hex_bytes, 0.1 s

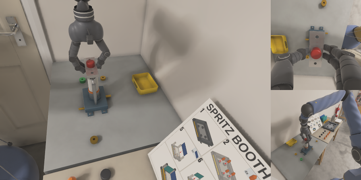R -143 379 535, 1 100 0, -95 1 -30, 38, tips 0 -30 176, 15 30 178, -15 30 178. Base. Camera 578, 6 68 73, 100 -8 0

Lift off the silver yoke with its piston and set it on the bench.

803803795800800800D8D800800800800800800800800800800800800
